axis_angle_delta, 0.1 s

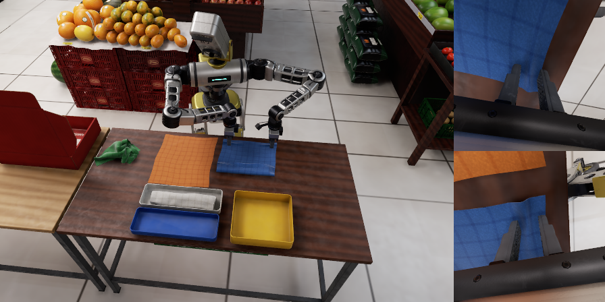R 280 27 13, 0 0 -100, -97 24 0, 27. L 335 247 14, 0 0 -100, -97 24 0, 25. Base. Camera 1439 -166 1159, -68 11 -72, 15 99 0

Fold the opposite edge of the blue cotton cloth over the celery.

right position: 0.3 -0.1 -0.2; rotation: -0.52 -0.85 0.08 0.1; gripper: 2.2
left position: 0.2 0.0 -0.2; gripper: 2.3
base: 0.0 0.0 0.0
